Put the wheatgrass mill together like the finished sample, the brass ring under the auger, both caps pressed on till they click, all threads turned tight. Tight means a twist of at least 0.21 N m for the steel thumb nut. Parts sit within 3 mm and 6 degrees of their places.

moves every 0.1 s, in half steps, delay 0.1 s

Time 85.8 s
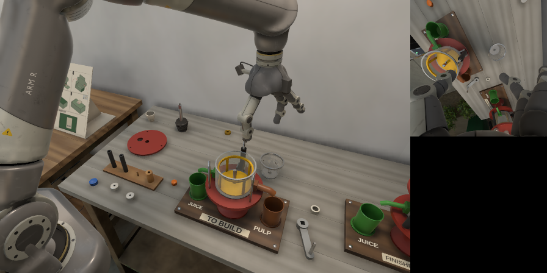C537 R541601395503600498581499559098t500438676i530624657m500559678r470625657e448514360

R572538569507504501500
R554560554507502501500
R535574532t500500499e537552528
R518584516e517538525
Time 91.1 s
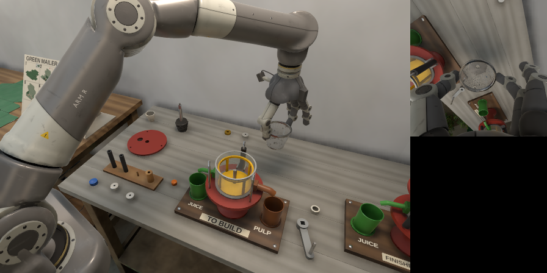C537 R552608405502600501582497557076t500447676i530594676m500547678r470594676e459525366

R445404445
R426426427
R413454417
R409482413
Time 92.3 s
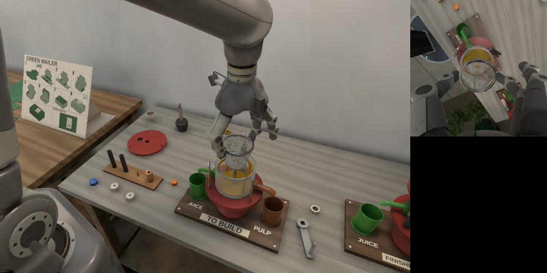C537 R516600370502600501582498557076t500447676i530594676m500547678r470594676e429496334

R499504499
hold
hold
hold
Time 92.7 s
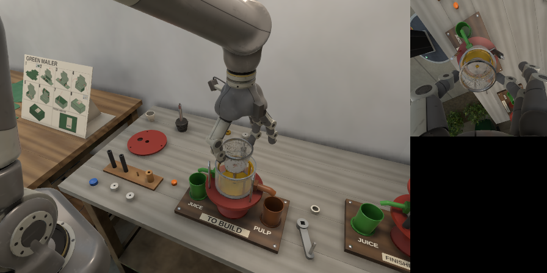C537 R516602370502600501582498557076t500447676i530594676m500547678r470594676e430497335

R500500500
R501504501500500497500
R501508501
R499508501
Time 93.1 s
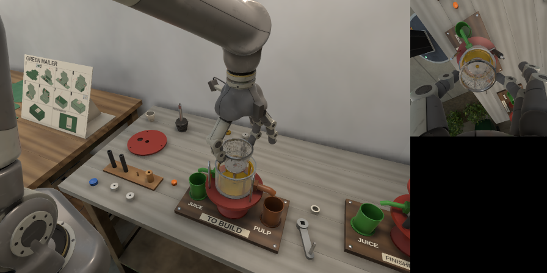C537 R516603370503600501582497557076t500447676i530594676m500547678r470594676e429497335

R500508500
R500508500
R500508500
R500508500
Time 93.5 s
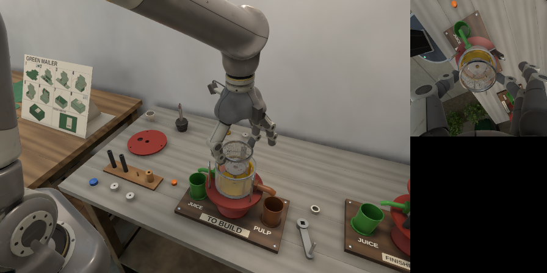C537 R516605370503600501582497557076t500447676i530594676m500547678r470594676e430497336

R500508500
R500508500
R500508500
R500508500
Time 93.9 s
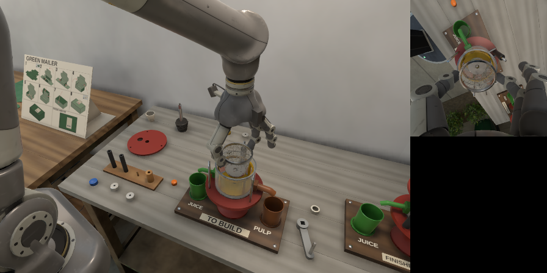C537 R516607370503600501582497557076t500447676i530594676m500547678r470594676e430497336

R500510500
R500510500
R500508500
R500508500
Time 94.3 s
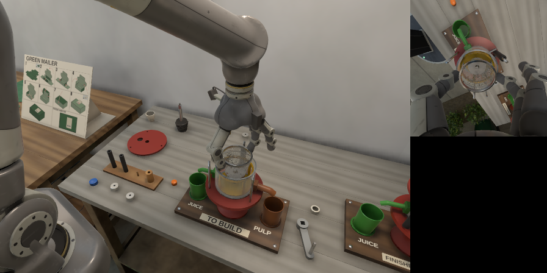C537 R516609370503600501582497557076t500447676i530594676m500547678r470594676e431498337

R500508500
R500510500
R500510500
R500508500
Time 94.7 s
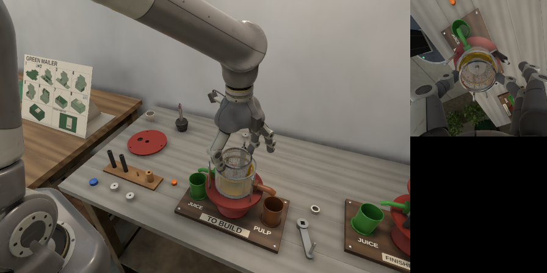C537 R516611370503600501582497557076t500447676i530594676m500547678r470594676e431498339

R501506499t500505500m500491499
Rt500501500m500499500
Rt500499500m500501500
hold
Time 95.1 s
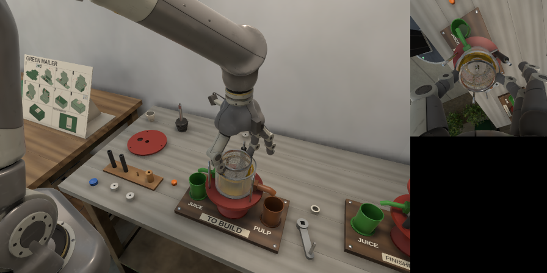C537 R516612370503600501582497557078t500447676i530594676m500548678r470594676e432498339

hold
Rt500499500i500502499m500500499r500502499
Rt500498500i500504498m500501500r500504498
hold
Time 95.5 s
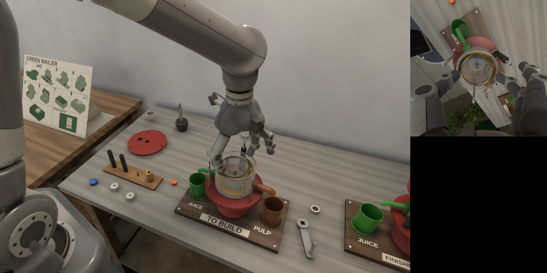C537 R516612370503600501582497557079t500446676i530595676m500548678r470595675e432498339

hold
Ri500501500r500501500
hold
hold
R500490500
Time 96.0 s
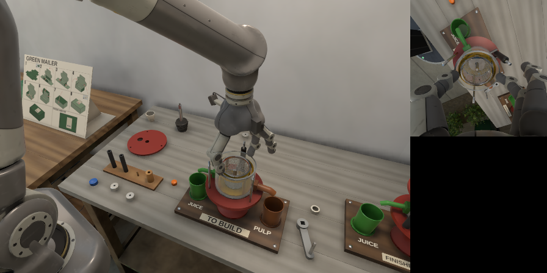C537 R516612370503600501582497557083t500444676i530598674m500550678r470598674e432498339

R500478500t500494500i500527483m500496500r500527483
R499458501t500503500m500488500
R499446507500496500500t500512500m500488500
R500456528499486501500t500512500m500488500
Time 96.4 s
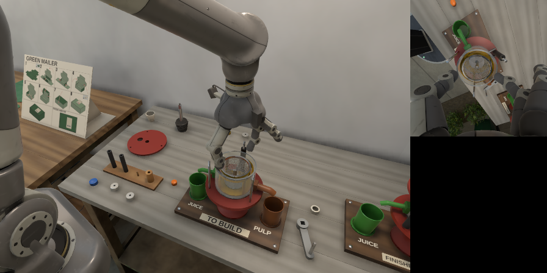C537 R516605370503600501582497557076t500443676i530621660m500543678r470621660e430497336

R502476552497474500500t500512500m500488500
R504492583497458500500t500512500m500488500
R505498603497444500500t500512500m500488500
R505500615499438499500t500512500m500495500
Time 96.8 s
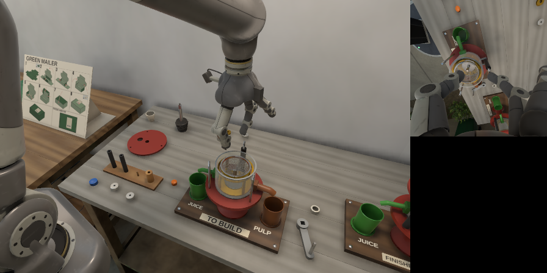C537 R517600387503600500561498580044t500460676i530624657m500527678r470624657e432500343

R505500623499436499500t500512500m500495500
R505502623499436499500t500513500m500496500e524538566
R506510622500436497500t500501499m500497499e526542565
R506526622500436497500t500504499i500498502m500491498r500498502e528546562
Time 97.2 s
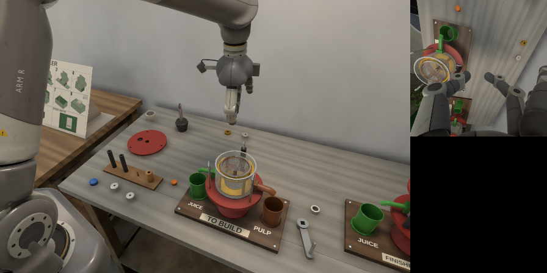C537 R518601411504600500521500598027t500472676i530624657m500522678r470624657e437506354

R505542617501436499500t500502500i500501500m500499500r500501500e534552562
R505560615503438497500t500505499i500499501m500496499r500499501
R505572609503442497500t500502500i500501499m500503501r500501499
R506576605503444497500m500499500
